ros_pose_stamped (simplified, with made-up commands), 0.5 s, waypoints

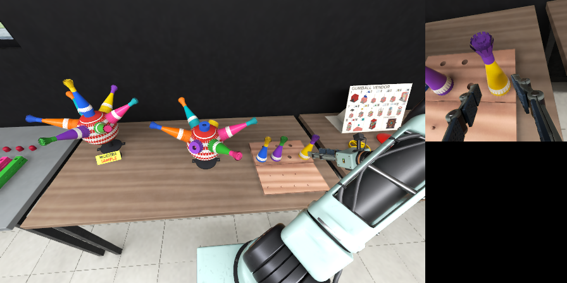R 454 -413 84, 74 19 -65, 25 -97 0, 58. Base. Camera 0 129 661, 70 -5 -71, -7 -100 0
pose: {position: {x: 0.4542, y: -0.4133, z: 0.0840}, orientation: {x: -0.901, y: -0.113, z: -0.416, w: 0.055}}
gripper: {position: 0.0577}
base: {forward: 0.0000, left: 0.0000, turn_left: 0.000}

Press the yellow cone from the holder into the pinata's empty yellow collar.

pose: {position: {x: 0.4663, y: -0.4095, z: 0.0750}, orientation: {x: -0.901, y: -0.112, z: -0.416, w: 0.055}}
